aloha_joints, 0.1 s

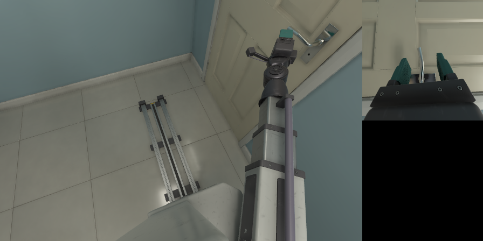R joints -53 79 79 67 6 13, 508 582 1023, 67 74 4, -16 9 98, 60. Torso joints 546. Base. Camera -23 228 1405, 15 41 -90, 94 -35 0
[-0.927, 0.079, 0.079, 1.169, 0.105, 0.219, 0.64, 0.546, 0.000, 0.000, 0.000]

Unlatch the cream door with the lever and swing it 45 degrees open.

[-0.972, 0.094, 0.094, 1.473, 0.369, -0.094, 0.64, 0.546, 0.000, 0.000, 0.000]
